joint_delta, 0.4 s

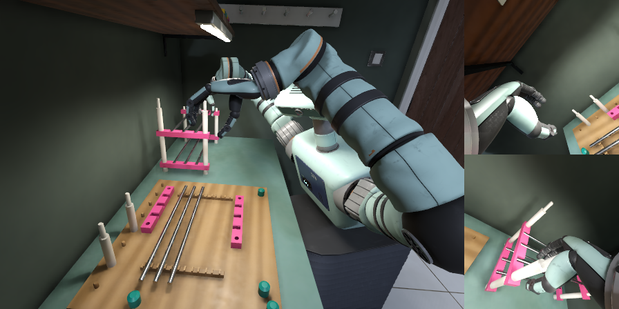R joints 161 90 -98 113 144 -139 138, 502 -307 285, 0 -4 -100, 77 -64 3, 41, tips 9 10 105, 18 63 106, 3 63 105. L joints 143 83 -63 111 115 -101 86, 537 170 385, 41 -8 -91, -89 16 -42, 43, tips 9 -11 104, 18 -67 106, 4 -67 105. Torso joints 72. Base. Camera 576 566 512, -20 -88 -42, -98 20 4

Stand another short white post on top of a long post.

R491465502473494512500499t503503500i500501500m500503500 L499500500500500501499500t500500500i500501500m500500501 B500500500
